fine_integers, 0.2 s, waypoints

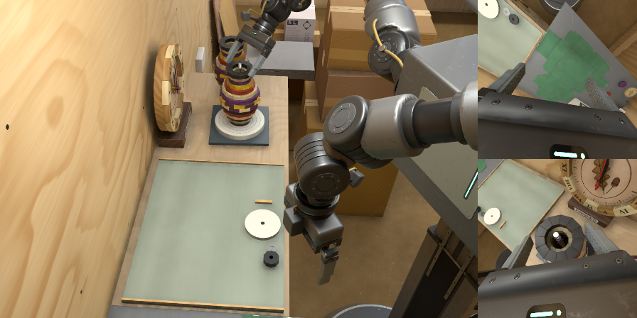R 269 -709 249, 67 26 -70, 36 -93 0, 95. L 453 59 396, 0 0 -100, 0 100 0, 110. Base. Camera 741 461 1091, -26 -66 -70, -93 37 0
26868,-70908,24881,-27202,-5095,-11503,9457,45346,5934,39560,14,-31415,-9,11000,0,0,0

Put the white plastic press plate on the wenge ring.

26250,-71173,26000,-27225,-5086,-11487,9457,45374,5947,39550,13,-31420,-8,11000,-9,2,2
